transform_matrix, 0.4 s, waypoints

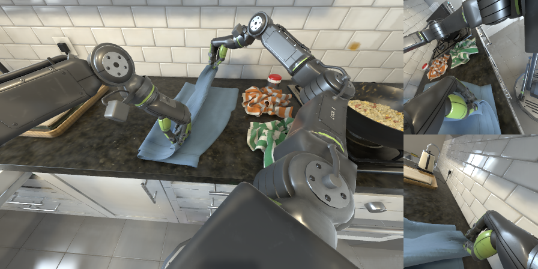R 513 -555 1040, 31 20 -93, 95 1 32, 1, tips 16 31 124, 20 47 124, 5 47 125, -13 47 122, -28 49 109. L 319 -203 976, 4 5 -100, 54 84 6, 0, tips 16 -39 125, 22 -53 126, 9 -53 128, -12 -47 122, -28 -49 109. Base. Head -45 46. Camera 79 -61 1278, 49 -49 -72, -71 -71 0
right matrix: -0.078 0.946 0.314 0.513 0.979 0.013 0.203 -0.555 0.188 0.323 -0.928 1.040; gripper: 0.001; thumb: 0.016 0.031 0.124; index: 0.020 0.047 0.124; middle: 0.005 0.047 0.125; ring: -0.013 0.047 0.122; little: -0.028 0.049 0.109
left matrix: -0.839 0.543 0.035 0.319 0.544 0.838 0.052 -0.203 -0.001 0.062 -0.998 0.976; gripper: 0.000; thumb: 0.016 -0.039 0.125; index: 0.022 -0.053 0.126; middle: 0.009 -0.053 0.128; ring: -0.012 -0.047 0.122; little: -0.028 -0.049 0.109
base: 0.000 0.000 0.000
head: -0.785 0.801

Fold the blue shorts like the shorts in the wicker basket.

right matrix: -0.128 0.922 0.366 0.483 0.971 0.042 0.235 -0.576 0.201 0.385 -0.901 1.013; gripper: 0.000; thumb: 0.020 0.064 0.109; index: 0.019 0.029 0.115; middle: 0.005 0.037 0.120; ring: -0.012 0.047 0.121; little: -0.028 0.050 0.109
left matrix: -0.816 0.574 0.058 0.310 0.577 0.812 0.085 -0.207 0.002 0.103 -0.995 0.964; thumb: 0.020 -0.077 0.106; index: 0.019 -0.032 0.116; middle: 0.005 -0.038 0.120; little: -0.028 -0.050 0.109
